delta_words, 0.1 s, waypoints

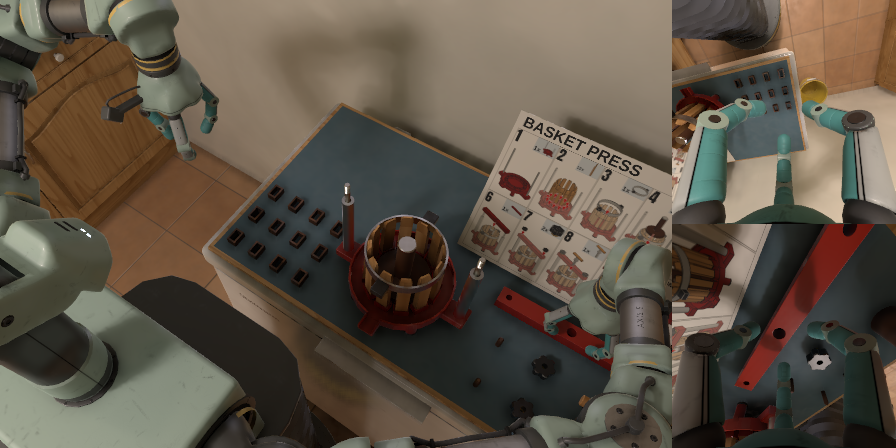R 405 923 340, 0 100 0, -56 -1 -83, 61, tips 0 -39 147, 33 19 147, -34 19 146. L -253 649 568, 0 100 0, -95 0 30, 47, tips 0 32 146, 28 -16 147, -28 -16 147. Base. Camera 990, -2 85 52, 100 3 0

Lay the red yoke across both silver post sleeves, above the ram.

R down 7 tipaway 0 close 1t500501500i501501500m499500501 L left 1 tipaway 0 open 1t500500501i500499500m500500500 B500500500
